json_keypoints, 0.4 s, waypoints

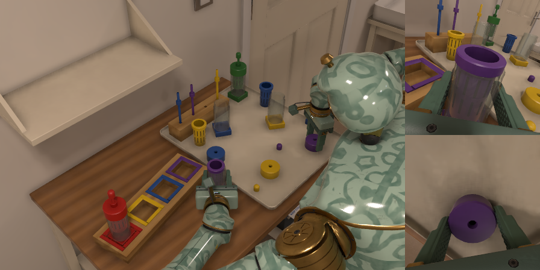R 344 -355 27, 1 0 -100, 80 -60 1, 59. L 478 -2 83, 59 -79 -13, -80 -60 1, 54. Base. Camera -66 707 1017, 48 -58 -66, -79 -61 -4
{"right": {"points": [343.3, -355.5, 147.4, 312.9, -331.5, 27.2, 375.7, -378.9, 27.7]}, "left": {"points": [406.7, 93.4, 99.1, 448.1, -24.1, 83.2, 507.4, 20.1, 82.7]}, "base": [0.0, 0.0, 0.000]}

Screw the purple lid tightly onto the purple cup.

{"right": {"points": [354.9, -324.3, 194.9, 324.1, -310.7, 74.7, 387.9, -336.6, 75.1]}, "left": {"points": [406.8, 93.4, 98.7, 452.3, -21.1, 83.0, 503.6, 17.3, 82.6]}, "base": [0.1, 0.0, 0.000]}
